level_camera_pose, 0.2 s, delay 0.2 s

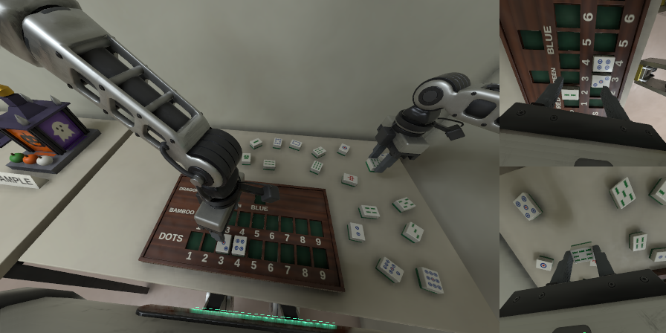R 371 365 322, 0 100 1, -12 1 -99, 39. L -52 371 151, -2 100 0, -32 0 -95, 70. Base. Head 5 50. Camera 442, 0 77 64, 100 0 0
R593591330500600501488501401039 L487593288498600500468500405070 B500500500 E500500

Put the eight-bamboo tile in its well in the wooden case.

R575590318500600500487500401030 L492592311497600502450500413072 E500499
